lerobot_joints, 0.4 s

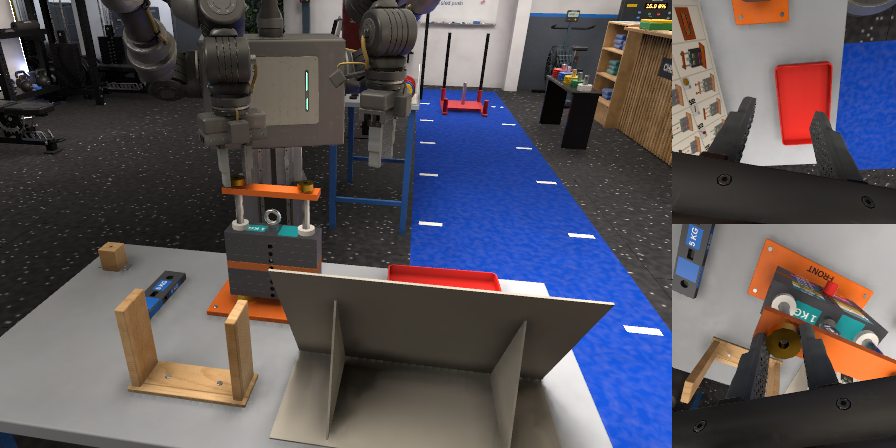R joints 134 10 -127 105 -52 35 -14, 499 -112 277, 0 0 -100, -28 96 0, 28. L joints 134 11 -129 91 -61 43 -142, 551 148 323, 0 0 -100, -79 61 0, 50. Torso joints 774. Base. Camera 1349 -108 591, -88 19 -44, 21 98 1
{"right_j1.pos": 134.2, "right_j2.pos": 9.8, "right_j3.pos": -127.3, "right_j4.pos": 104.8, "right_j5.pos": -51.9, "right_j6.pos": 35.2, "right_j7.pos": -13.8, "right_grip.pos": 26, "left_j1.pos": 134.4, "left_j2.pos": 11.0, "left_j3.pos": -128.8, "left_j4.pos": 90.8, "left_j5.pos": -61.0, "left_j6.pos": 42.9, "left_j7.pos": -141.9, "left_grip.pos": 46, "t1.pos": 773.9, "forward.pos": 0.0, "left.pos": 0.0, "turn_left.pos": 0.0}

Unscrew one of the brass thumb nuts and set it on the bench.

{"right_j1.pos": 134.9, "right_j2.pos": 9.7, "right_j3.pos": -128.2, "right_j4.pos": 105.5, "right_j5.pos": -50.6, "right_j6.pos": 35.2, "right_j7.pos": -70.7, "right_grip.pos": 0, "left_j1.pos": 134.5, "left_j2.pos": 10.9, "left_j3.pos": -128.7, "left_j4.pos": 90.9, "left_j5.pos": -61.0, "left_j6.pos": 42.9, "left_j7.pos": -141.8, "left_grip.pos": 46, "t1.pos": 773.8, "forward.pos": 0.1, "left.pos": 0.0, "turn_left.pos": 0.0}
